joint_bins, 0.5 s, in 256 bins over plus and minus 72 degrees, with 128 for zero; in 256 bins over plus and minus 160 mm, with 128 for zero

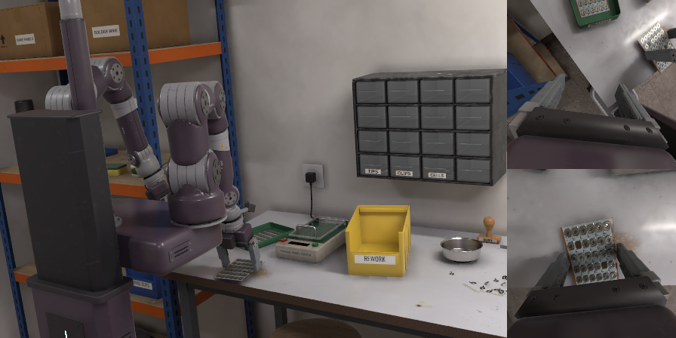R joints -22 -7 89 87 48 -5 146, 326 -96 27, 24 3 -97, 13 -99 0, 88. L joints 9 -3 59 106 73 22 57, 367 158 124, 23 -33 -92, -71 -70 7, 94. Torso joints 685. Camera -977 -1079 668, 80 56 -22, 55 -83 -9

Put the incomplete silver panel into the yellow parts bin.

158 113 108 147 116 140 108 181 128 128 128 128 128 128 128 255 128
